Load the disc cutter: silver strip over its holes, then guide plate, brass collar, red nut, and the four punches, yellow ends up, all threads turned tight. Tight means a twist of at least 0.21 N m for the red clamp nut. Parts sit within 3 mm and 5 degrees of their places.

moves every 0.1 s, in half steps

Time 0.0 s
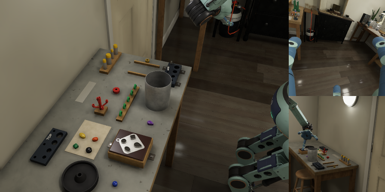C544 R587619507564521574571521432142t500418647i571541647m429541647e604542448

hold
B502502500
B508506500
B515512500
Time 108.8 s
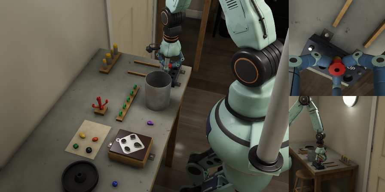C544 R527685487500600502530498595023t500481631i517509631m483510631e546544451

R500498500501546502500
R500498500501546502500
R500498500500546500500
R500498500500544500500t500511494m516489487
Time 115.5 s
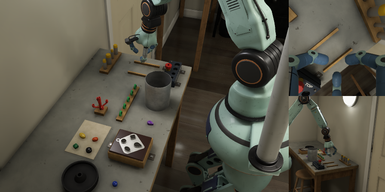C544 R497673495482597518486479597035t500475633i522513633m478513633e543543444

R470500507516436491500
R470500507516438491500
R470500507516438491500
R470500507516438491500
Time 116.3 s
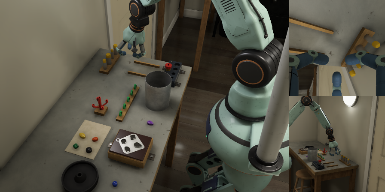C544 R483673498477595521412470537035t500475633i522513633m478513633e538546446

R466500509518438490500
R466500509519438489500
R464500509519438489500
R462500510518440490500
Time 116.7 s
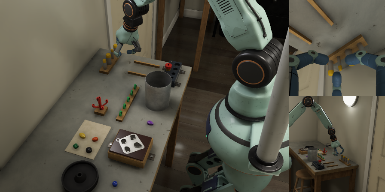C544 R476673500474594522404476489035t500475633i522513633m478513633e535549447

R460502511518440492500
R460502511520442491500
R460502511518450492500
R465502508514460492500
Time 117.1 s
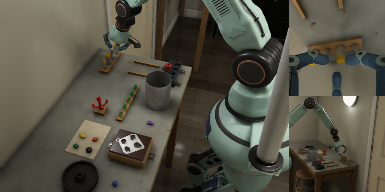C544 R467673502471593524416487447035t500475633i522513633m478513633e531552448

R476506506509472495500
R484508504505482497500
R492506502504490498500
R496506502502494499500
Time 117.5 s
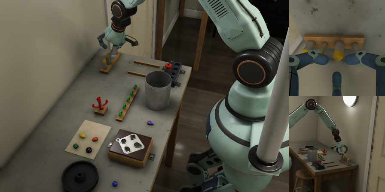C544 R463674503470592524425493434035t500475633i522513633m478513633e529555449

hold
hold
hold
R497502499497498495500
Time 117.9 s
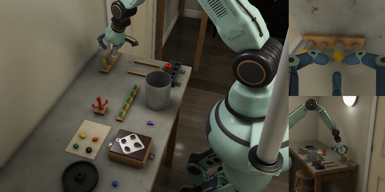C544 R463675504470592524426493433035t500475633i522513633m478513633e529555450

R494504501491498487500
R491504505485500481500
R489504506483500477500
R489506506480498477500
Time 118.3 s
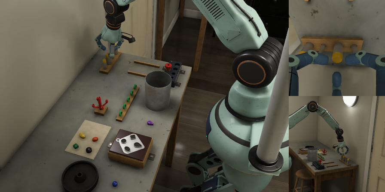C544 R462676504482597514426496433035t500475633i522513633m478513633e525560452

R491510505480498477500
R491518505483500477500
R492524502488500482500
R496530500491498489500
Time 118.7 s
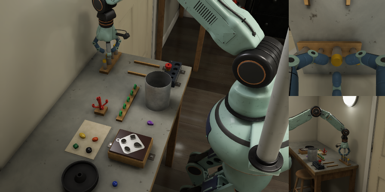C544 R460679504498600502426500433035t500475633i522513633m478513633e519571457

R498528501
R501516502
R500506500
hold
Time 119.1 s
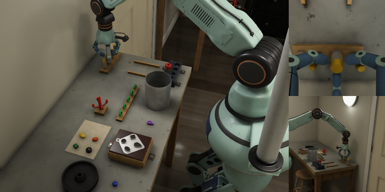C544 R460683504500600500426500433035t500475633i522513633m478513633e518575459

hold
Rt500505500i496497500m504497500
hold
Rt500505500i495497500m504498500
Rt500504500i495498500m505498500
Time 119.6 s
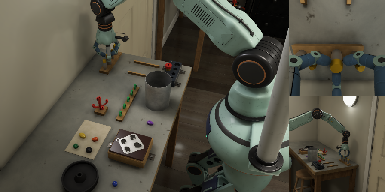C544 R460683504500600500426500433026t500479633i518510633m481510633e518575459

Ri495498500m505498500
Rt500498500i495497500m505497500
Rt500499499i499499499m501499499
Rt500504497i495497496m505497496
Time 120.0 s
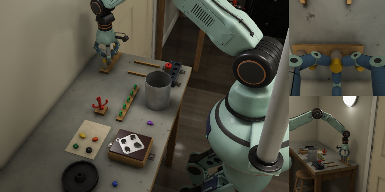C544 R460683504500600500426500433022t500479633i515508634m484509634e518575459

Rt500509495i491495493m509495493
Rt500510494i488493491m512493491
Rt500509495
hold
